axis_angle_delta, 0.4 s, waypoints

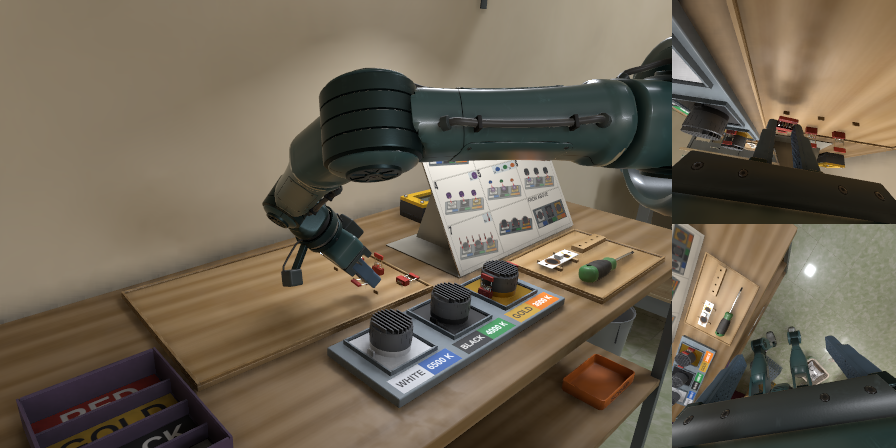R 399 -119 312, 0 0 -100, 0 -100 0, 110. L 288 530 49, 41 -54 -74, 80 60 1, 21. Base. Camera -494 521 447, 93 7 -37, 8 -100 1

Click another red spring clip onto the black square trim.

right position: 0.0 0.0 0.0
left position: -1.0 1.3 1.5; rotation: 0.81 0.59 0.00 17.9; gripper: 1.6
base: 0.0 0.0 0.0
